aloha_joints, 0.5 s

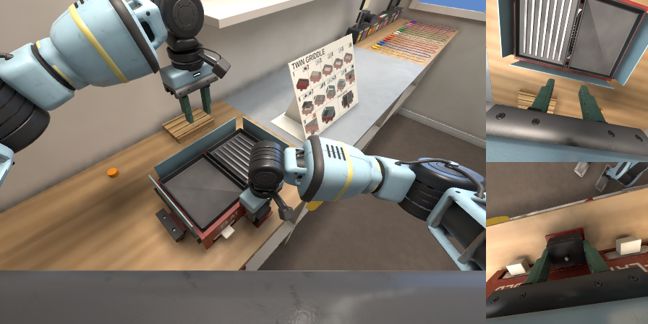R joints 81 22 -85 108 66 -92 39, 386 -46 38, 2 0 -100, -70 71 -1, 53. L joints 108 21 -78 77 89 -103 102, 543 112 252, 1 1 -100, -72 69 0, 44. Torso joints 482. Base. Head 0 50. Camera 134 0 549, 64 0 -77, 0 -100 0
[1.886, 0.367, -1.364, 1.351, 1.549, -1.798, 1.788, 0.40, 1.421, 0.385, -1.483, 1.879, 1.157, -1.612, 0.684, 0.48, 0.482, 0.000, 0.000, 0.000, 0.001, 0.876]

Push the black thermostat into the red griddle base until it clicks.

[1.892, 0.364, -1.363, 1.341, 1.549, -1.800, 1.781, 0.40, 1.399, 0.383, -1.499, 1.855, 1.131, -1.584, 0.671, 0.39, 0.481, 0.000, 0.000, 0.000, -0.001, 0.876]
